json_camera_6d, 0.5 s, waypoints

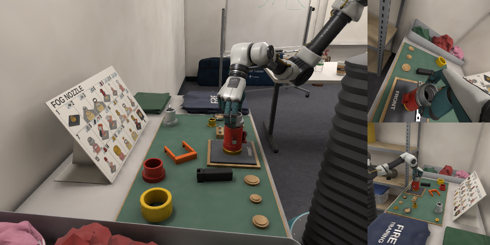R 169 -10 830, 3 91 41, -48 38 -79, 55, tips 15 9 124, 24 79 125, 7 80 125, -10 43 56, -22 42 51. Base. Camera 490, -2 -91 -42
{"arm": {"position": [0.169, -0.010, 0.830], "rotation": [0.877, 0.175, -0.448, -0.480, 0.375, -0.793], "gripper": 0.055, "thumb": [0.015, 0.009, 0.124], "index": [0.024, 0.079, 0.125], "middle": [0.007, 0.080, 0.125], "ring": [-0.010, 0.043, 0.056], "little": [-0.022, 0.042, 0.051]}, "base": [0.000, 0.000, 0.000]}

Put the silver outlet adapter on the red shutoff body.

{"arm": {"position": [0.166, -0.011, 0.831], "rotation": [0.005, 0.414, -0.910, -1.000, 0.024, 0.006], "gripper": 0.040, "thumb": [0.017, 0.034, 0.120], "index": [0.023, 0.066, 0.123], "middle": [0.006, 0.068, 0.122], "ring": [-0.010, 0.043, 0.056], "little": [-0.022, 0.042, 0.051]}, "base": [0.000, 0.000, 0.000]}
